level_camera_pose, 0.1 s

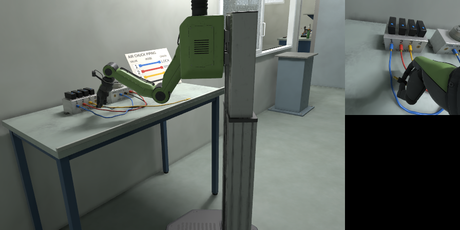R -411 437 1439, -15 90 -42, -42 33 84, 3, tips 17 33 107, 18 58 108, 6 45 63, -10 43 56. Base. Camera 1343, -1 32 95, 100 4 0
R397609610485590458458533584003t500500500i500500500m500500500r500500500 B500500500

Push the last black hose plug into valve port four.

R398609614481588457472537589000t501503498i501495497m500500501r500499501
